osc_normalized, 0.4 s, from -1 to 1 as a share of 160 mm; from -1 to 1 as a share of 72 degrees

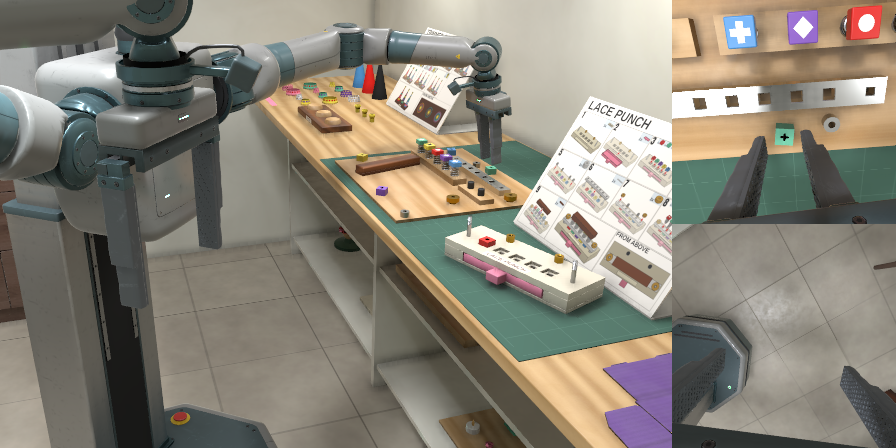R 400 -449 1073, 0 0 -100, 0 -100 0, 128. L 546 730 856, 12 11 -99, -67 74 0, 38. Base. Camera 774 -987 1382, -32 86 -39, 94 35 0

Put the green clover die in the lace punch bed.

[0.000, 0.000, 0.000, 0.000, 0.000, 0.000, -1.00, -0.001, 0.004, -0.111, 0.000, 0.000, 0.000, 0.41, 0.000, 0.000, 0.000]
